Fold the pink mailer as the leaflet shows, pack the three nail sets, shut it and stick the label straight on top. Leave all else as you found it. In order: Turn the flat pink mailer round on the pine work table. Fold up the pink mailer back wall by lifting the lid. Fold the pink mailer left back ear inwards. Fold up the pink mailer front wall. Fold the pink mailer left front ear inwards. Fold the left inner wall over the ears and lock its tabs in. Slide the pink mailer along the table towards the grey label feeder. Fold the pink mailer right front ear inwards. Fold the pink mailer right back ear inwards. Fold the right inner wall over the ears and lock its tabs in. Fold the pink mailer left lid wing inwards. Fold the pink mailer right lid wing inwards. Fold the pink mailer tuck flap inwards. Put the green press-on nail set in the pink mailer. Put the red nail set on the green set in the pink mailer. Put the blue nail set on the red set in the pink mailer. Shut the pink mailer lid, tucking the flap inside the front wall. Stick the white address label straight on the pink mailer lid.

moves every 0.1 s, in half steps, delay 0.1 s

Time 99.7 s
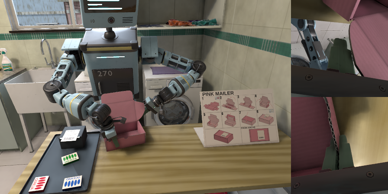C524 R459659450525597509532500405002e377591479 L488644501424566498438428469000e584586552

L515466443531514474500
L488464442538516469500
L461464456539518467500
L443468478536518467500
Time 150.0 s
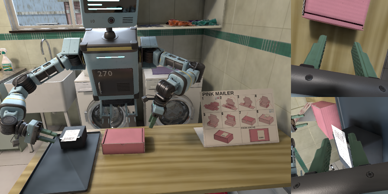C524 R385641443590542508458591496031e317592510 L504634460466594502497497600044e572578518

R531516506e505502494
R525512504
R517508501
R510504500
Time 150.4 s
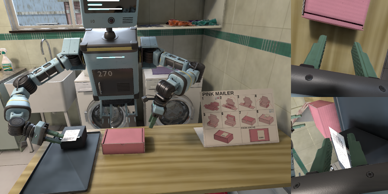C524 R391644445590542508458591497028e318593509 L504634460466594502497496600044e572579517

R504502501500500500497
hold
R499500502500500500497
hold
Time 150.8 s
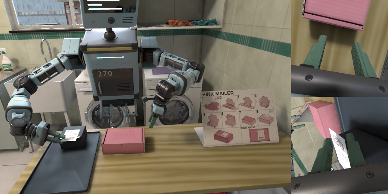C524 R393645445590542508458591497025e319593509 L504633460466594502497497600044e572578517

R498500499500500500497
hold
R500500500500500500497
hold
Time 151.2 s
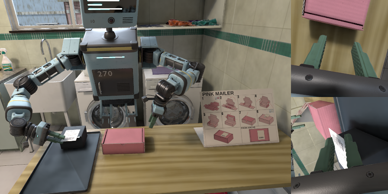C524 R392645445590542508458591497019e319593509 L504634460466594502497497600044e572578517

R500500500500500500497
hold
R500500500500500500497
hold
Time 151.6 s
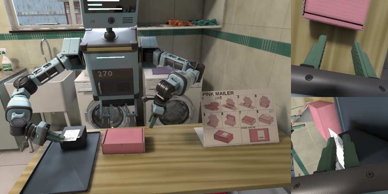C524 R392645445590542508458591497013e318593509 L504634460466594502497497600044e572578517

R500500500500500500497
hold
R500500500500500500497
hold
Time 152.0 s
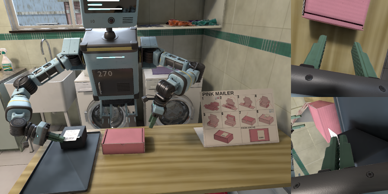C524 R392645445590542508458591497003e318593509 L504634460466594502497497600044e572578517

hold
hold
R499498494
R500494487
R501486480
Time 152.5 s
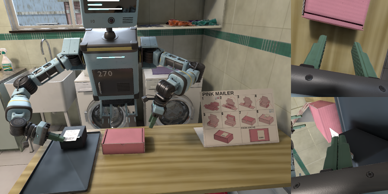C524 R393645445590542508458591497000e319593509 L504634460466594502497497600044e572579517

R503482477 L501500498
R507478478
R512472482
R521464486
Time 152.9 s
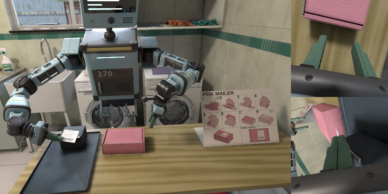C524 R393641441590542508458591497000e320592506 L504634460466594502497497600044e572578518

R530456491
R531456496
R525464497
R514480498
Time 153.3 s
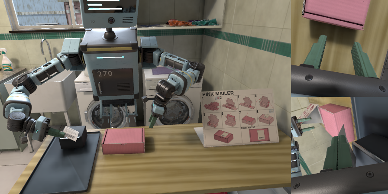C524 R399632439590543508458591497000e321590504 L504634460466594502497497600044e572578518

hold
R500500500
hold
R504500501
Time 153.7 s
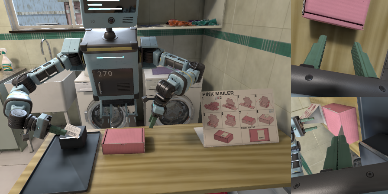C524 R400630438590543508458590497000e321589504 L504634460466594502497497600044e572578518

R522500507
R547500515499502502500e502496497
R572500522500504503500e505496494
R588498524500506503500e510500490
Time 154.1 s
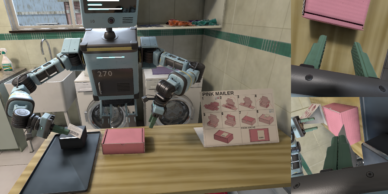C524 R405630440590543507457590497000e321589503 L504633460466594502497497600044e572578518

R597500529500506503500e518504484
R600496526500506503500e524502476
R602496520e536502467
R605498512500502500500e547504460
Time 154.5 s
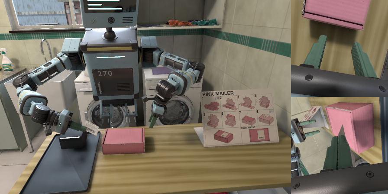C524 R425629445589545503455589499000e325589500 L504634460466594502497497600044e572578518

R607494506
R608498502 L496502499
R607494498 L478500495
R602500500 L455504492
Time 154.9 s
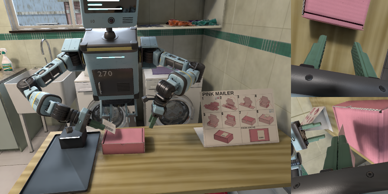C524 R448629447589545503455589499000e337590490 L503634460466594502497496600044e571579517

R582514499e566500468 L432508489
R560530499e553508481 L419512487
R534540499500502500500e535522495 L420514488500502500500
R514548501 L433520491
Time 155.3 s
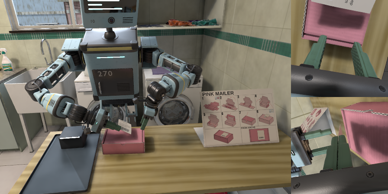C524 R467631447589545503455589499000e351591484 L490635458466594503497496600044e564581510

R502544501 L453526495e467510474
R497534500 L468528498502500501500
R497526500 L478524498
R497520500 L486524502
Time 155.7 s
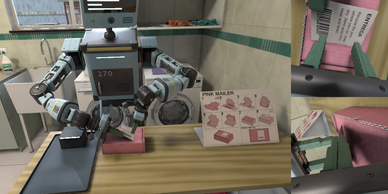C524 R468640447589545502455589499000e355597485 L479640456466594503498496600044e557584504

R498510499 L493520499500500500500
R500506500 L498520499
R503504500 L500520500
R503502500 L500520500
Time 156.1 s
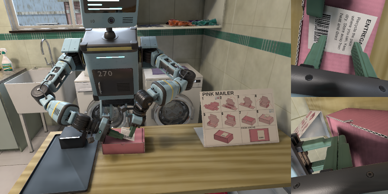C524 R468643447589545502455589499000e355599486 L477645456466594504498495600044e555586503

hold
L502508501
hold
hold
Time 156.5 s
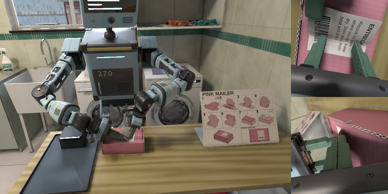C524 R469643447589545502455589499000e356600486 L477647456465594503499496600044e555587503

R500500500500500500518
hold
hold
hold
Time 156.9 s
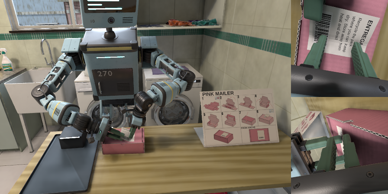C524 R468643447589545502455589499018e355599486 L477647456465594503499496600044e555587503

R496496499
R486492499
R471486498
R457480496
